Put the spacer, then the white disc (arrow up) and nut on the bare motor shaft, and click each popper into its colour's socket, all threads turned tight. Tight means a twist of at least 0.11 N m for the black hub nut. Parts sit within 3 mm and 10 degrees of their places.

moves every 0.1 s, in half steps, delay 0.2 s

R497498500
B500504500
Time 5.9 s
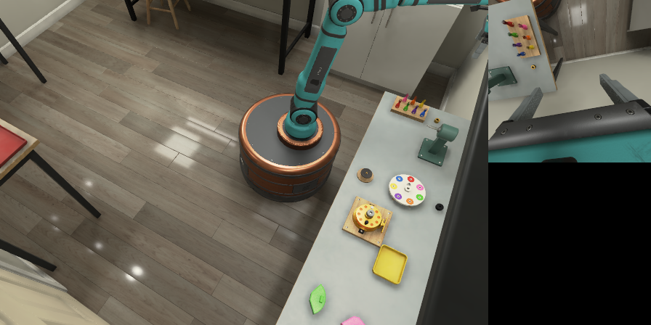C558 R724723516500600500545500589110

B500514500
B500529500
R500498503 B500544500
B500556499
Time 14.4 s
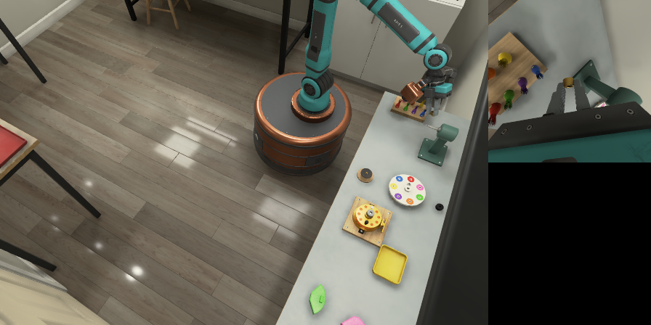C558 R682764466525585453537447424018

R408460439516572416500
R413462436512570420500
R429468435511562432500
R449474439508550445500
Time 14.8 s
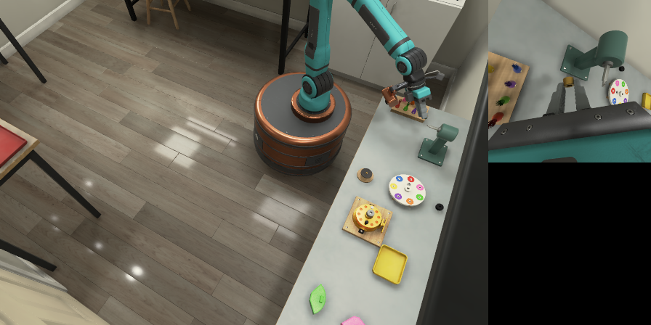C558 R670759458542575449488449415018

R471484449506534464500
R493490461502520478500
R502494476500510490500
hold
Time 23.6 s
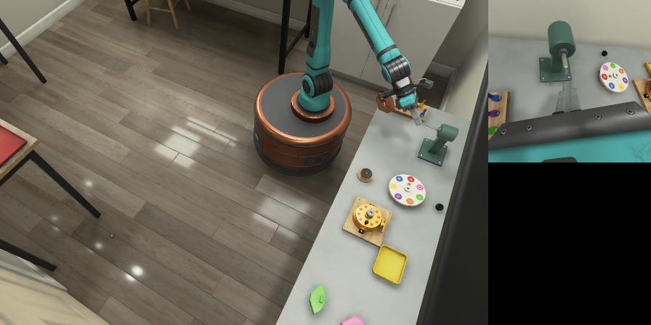C558 R664756448547565440455459421000

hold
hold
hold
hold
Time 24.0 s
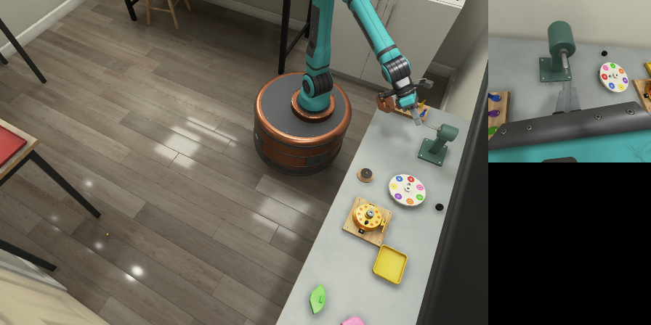C558 R664756448547565440455459421000

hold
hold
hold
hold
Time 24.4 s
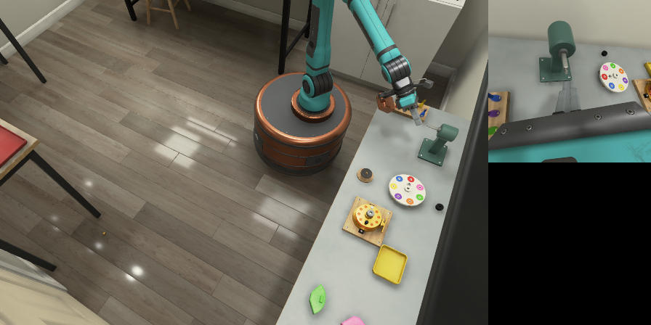C558 R664756448547565440455459421000

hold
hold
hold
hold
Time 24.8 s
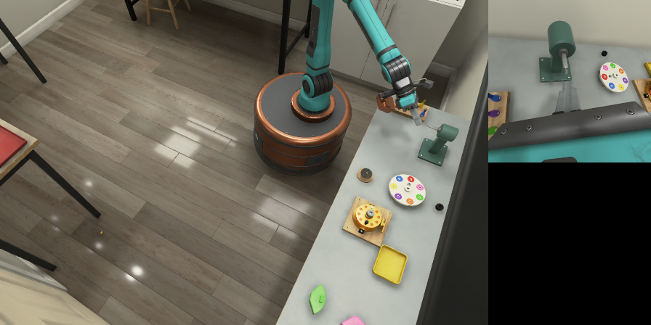C558 R664756448547565440455459421000

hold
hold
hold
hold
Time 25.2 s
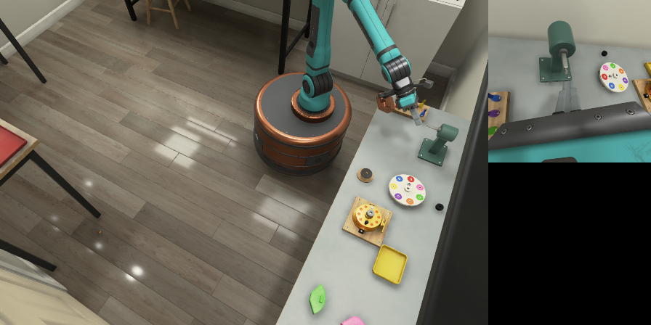C558 R664756448547565440455459421000

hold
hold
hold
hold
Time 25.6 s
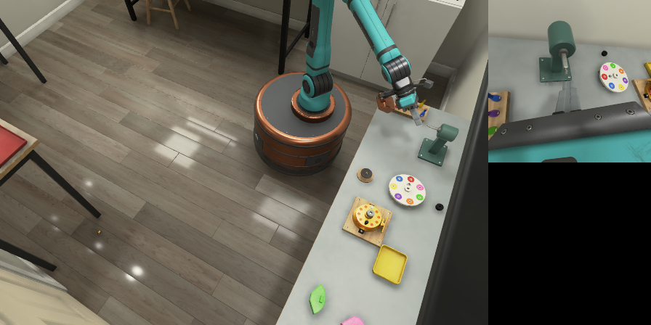C558 R664756448547565440455459421000

R489498504499500502536
R479496507498498506500
R453496511495490516500
R428494514492478529500
R397494517491464547500
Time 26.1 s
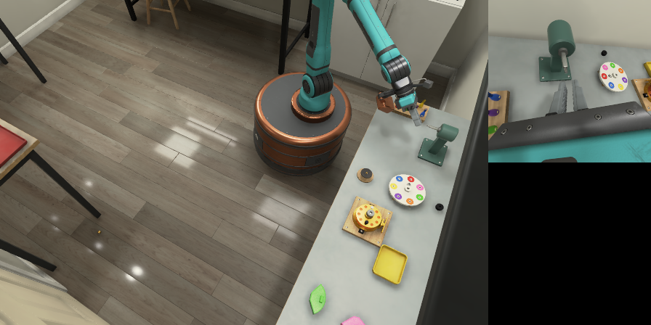C558 R662756449546565440457457420036

R371492517490450561500
R353490518491438572500
R342490515494430577500
R338488514499426578500
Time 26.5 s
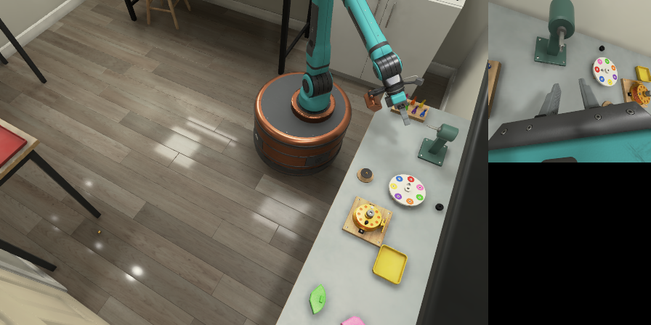C558 R647755451541573445483447417036

R336488510504424575500
R336488510511422570500
R334488509519420566500
R333486510524416560500
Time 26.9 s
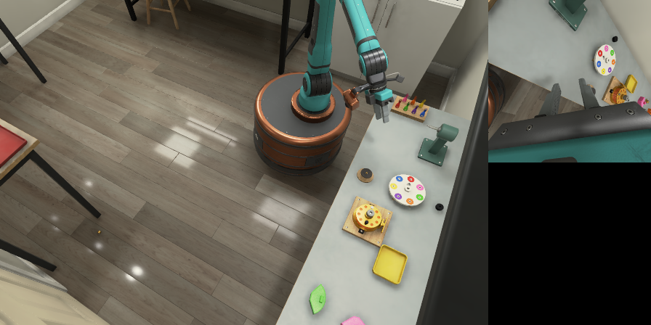C558 R623754453528587458538450422036

R335486511530416555500
R339486510533422545500
R349488510535430536500
R367490506533446526500
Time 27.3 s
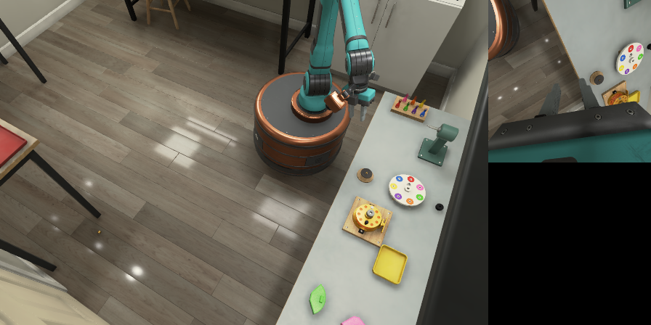C558 R598752455512597479580478445036

R390490507526460518500
R419492505517476511500
R446494503
R472496503
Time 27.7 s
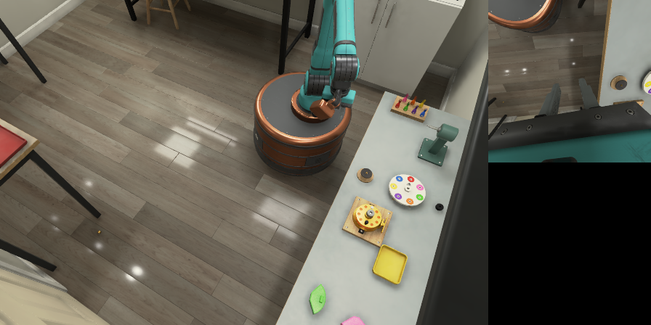C558 R576751456502600498595498470036

hold
hold
hold
R499498502
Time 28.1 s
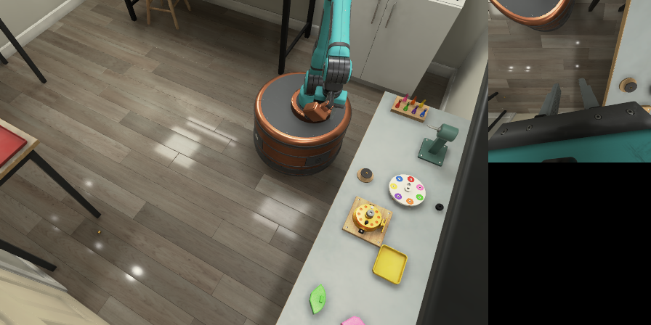C558 R573750456501600500596499472036

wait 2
B500498499
B500494497
B500487494
B500479491
B500471488
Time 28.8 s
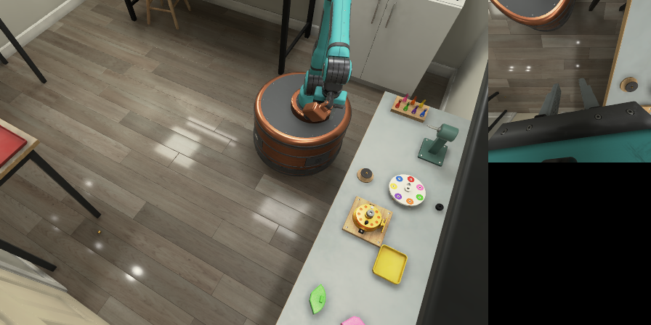C558 R571750454501600500596499471036

B499464484
B499457481
B499451478
B499445476
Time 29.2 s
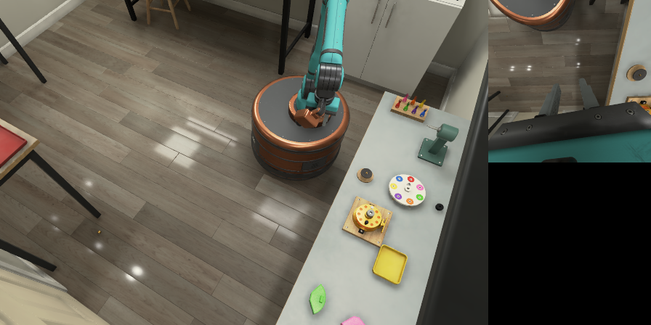C558 R561750444501600500595499468036

B499440473
B498435471
B498431469
B498428468
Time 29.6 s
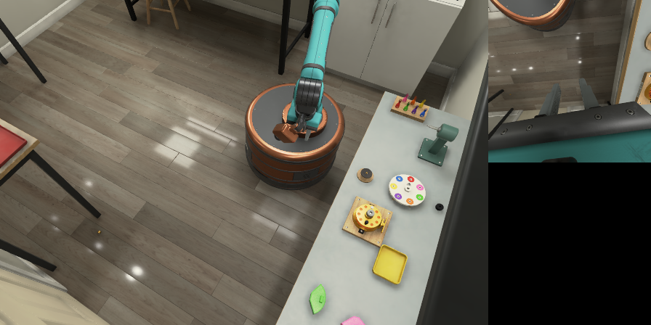C558 R541750426501600500592499461036

B498425467
B497423466
B497421465
B497420464
